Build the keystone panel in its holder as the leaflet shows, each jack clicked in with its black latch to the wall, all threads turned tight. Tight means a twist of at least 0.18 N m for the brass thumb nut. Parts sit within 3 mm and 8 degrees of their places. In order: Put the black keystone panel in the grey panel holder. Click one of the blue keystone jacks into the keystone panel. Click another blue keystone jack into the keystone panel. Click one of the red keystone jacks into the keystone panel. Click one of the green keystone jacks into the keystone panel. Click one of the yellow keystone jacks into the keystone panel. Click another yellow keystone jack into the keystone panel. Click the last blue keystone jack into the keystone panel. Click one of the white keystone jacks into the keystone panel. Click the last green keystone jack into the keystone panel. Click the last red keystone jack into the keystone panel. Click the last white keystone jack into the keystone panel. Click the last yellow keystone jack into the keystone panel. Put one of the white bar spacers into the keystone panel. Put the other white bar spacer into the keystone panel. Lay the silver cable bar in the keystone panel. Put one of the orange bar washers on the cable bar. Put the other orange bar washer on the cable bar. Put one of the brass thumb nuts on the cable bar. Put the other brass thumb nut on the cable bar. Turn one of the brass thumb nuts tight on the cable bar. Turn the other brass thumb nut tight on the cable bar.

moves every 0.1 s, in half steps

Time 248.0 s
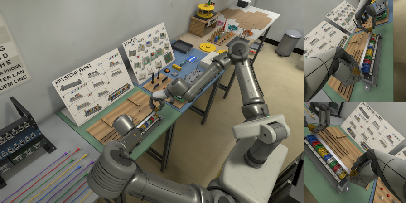C545 R518729460500600500409500542017t516533634i525566635m506565635r489547560e619640478 L481729414500600499503499400018t516467634i525433635m506432634r489453560e482634311

R500496497500544500500t501519494 L497498500501544501500t499486495e495508512
R497496497503550500500t501519494i499490497 L499500499500550500500t499486495
R496498496503554500500t500518494e449486476 L502500496499554499500t499485496
R497498497501556499500t500518494 L502498496499556499500t499485496
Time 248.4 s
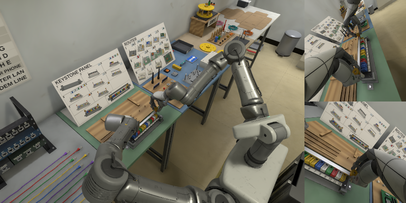C545 R518729460499600500430500572017t516533634i526567635m506566635r489547560e612638475 L481729414499600500468500405018t516467634i525434635m506433634r489453560e477642310

R500496497501568499500t500518494 L500498497499568501500t499485496e457592509
R500496497501590499500t500518494 L500498497500592500500t498485496
R499498499501608499500t500518494e398480436 L500498497499608499500t498485495e472590568
R499498499501614499500t500518494 L500498497499614499500t498485495
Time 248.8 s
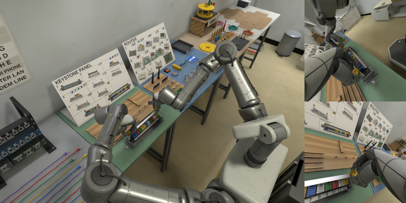C545 R518729460499600499489501599017t516533634i526567635m506566635r489547560e597634466 L480729414499600501417499445018t516467634i525434635m506433634r489453560e469660315

R500496497501614499500t500519494e403500436 L503498497499616499500t498485495e500556609
R501498499500614497500t500519494e409504433 L504500499497616500500t498485496
R501498499500602497500t500519494 L504498499497602500500t498485495
R500496497501580499500t500519494 L504498499496580501500t498484495i499506498m501505498
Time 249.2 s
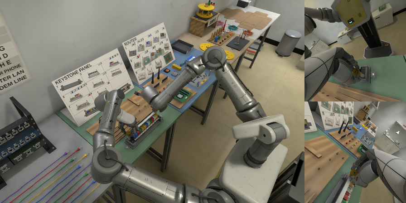C545 R518729460499600499561501579017t516533634i526567635m506566635r489547560e580634454 L480729413501600502402500518018t516468634i525435635m506433634r489453560e471669335

R500496497501552499500t500519494 L504498499496552501500t498484495e518512556
Rt500518494 L503498497497524503500t498484495
Rt500518494i498489496 L503498497t498483494
Rt500518494 Lt498483494
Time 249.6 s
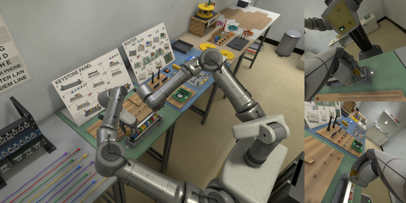C545 R518729460500600500573500569017t516534634i526567635m506566635r489547560e577635452 L480729414500600501406500534018t516468634i525435635m507433634r489453560e473670341

R501498499t499518494 Lt498483495
Rt500509498i499494499m500497499 Lt499492498i500503499m500502499
Rt500499500i500500501m500499500 Lt500500501i500501500m500501500
R500496500500496500500i500501500m500501500 L503498497499498501500t500501500i500499500m500499500
R500498500500494500500 L501498499499494501500
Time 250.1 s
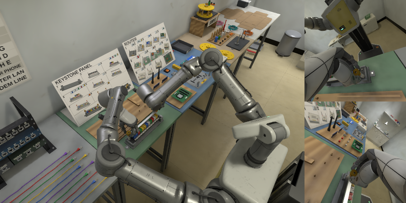C545 R518728460500600500572500570020t515532634i526569636m506567635r489547560e577635452 L481729414500600500405500533021t515470634i526434635m507432634r489453560e473670341

R501498499500486500500t500500499i500501499m500501499 L500498497500486500500t500500499i500498500m500499500
R501498499500474500500t500499500m500501500 L500498497500472500500m500498500
R501498499500448500500t499496500i500504500m500505500e521490511 L501498499500448500500t500502500i500498500m500497500e488494460
R503498500500416500500 L501498499500416500500t500501500
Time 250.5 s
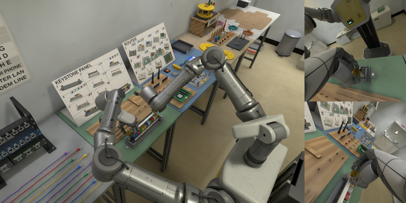C545 R518729460500600500549500587026t515529634i526571635m506571635r489547560e579634453 L481729414500600500400500505024t515471634i526431635m507430634r489453560e471669336

R504498499500396500500t500498500m500504500 L503498497501396501500e483472408
R504498499500388500500m500501500r500499503 L502498496501388501500
R504498499499386501500r500498506e586504561 L501496499503386500500i499500500e502448405
R504500499499388501500r500497507 L501498499503386500500
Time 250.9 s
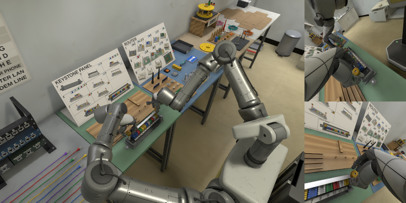C545 R518728459501600500472500596029t515528634i526573636m506573635r489545565e595632463 L480729413499600499427499431025t515471634i525430635m507429634r489453560e469661317

R506500500500398503500r500498507 L501498499503396500500e526420445
R504500502500416503500 L503498500503416500500m500501500
R504500502499430501500r500500503 L501496501503430500500e545408503
R501500501499436501500 L500498500503436500500i501500500
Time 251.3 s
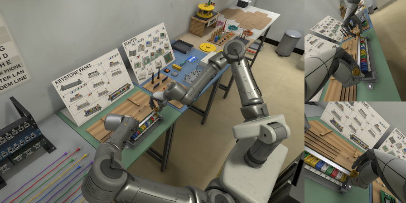C545 R518728459501600501423500563028t515528634i526573636m506573635r489544571e611636473 L480729414500600499478499402025t515471634i525430635m507429634r489453560e476643310

R501498501499442501500e544516523 L500496497501442501500i501498500m500499500r500502505e555414529
R504498502499450501500 L506498495501450501500r500502506e518472505
R500498500499452501500 L506500495501452501500i500498500e483524483
R499500499499452501500 L502500496503452500500t500501501m500499501r500501504
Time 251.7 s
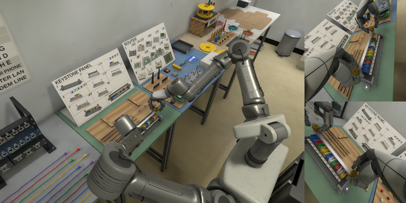C545 R518729459500600500405500530028t515528634i526573636m506573635r489544571e619639477 L481729413499600499516499401027t515471634i526428635m507428634r489455566e481635311

R499498499500454500500 L499498499503452500500m500499501r500501503
R503498500500458500500 L501498501501456501500i500499500r500501503
R503498500500458500500e493476483 L503496500501458501500r500500502
R504500499500458500500 L503498500500458500500r500500502
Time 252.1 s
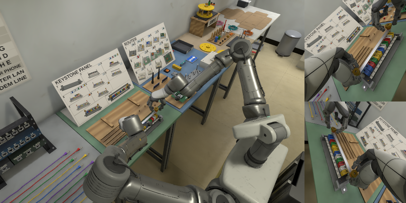C545 R518729460500600500400500498029t515528634i526573636m506573635r489544571e621636476 L481729414499600500546500411029t515472635i526427635m507427635r489456570e478640310

R501498499500460500500e471458464 L500498497500458500500
R499496501500460500500e478482484 L501498499500458500500
R497498500500452500500 L501498499500452500500
R503502497500442500500 L503500500500444500500r500500501e515486553
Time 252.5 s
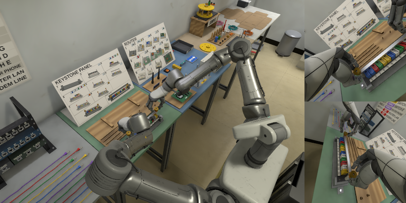C545 R517728459500600500406500467029t515528634i526573636m506573635r489544571e618635474 L480728413500600500573500432029t515472635i526427635m507427635r489456571e479639316

R507502499500438500500 L504500502500440500500
R506498500501430499500 L504498502499430501500
R504496496500410497500 L500498497499412501500e538478594
R503498497499394499500 L500498497499396501500
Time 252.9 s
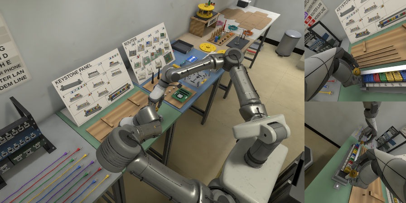C545 R518728460499600501439500421029t515528634i526573636m506573635r489544571e618655485 L480729414500600501598500482029t515472635i526427635m507427635r489456572e484635329

R503500497499388499500 L500500500499388501500e550488611
R501500499500386497500 L503500500499388501500
R502498496500386497500e387544472 L503498497500388500500
R502500496500394497500 L502498496499394499500
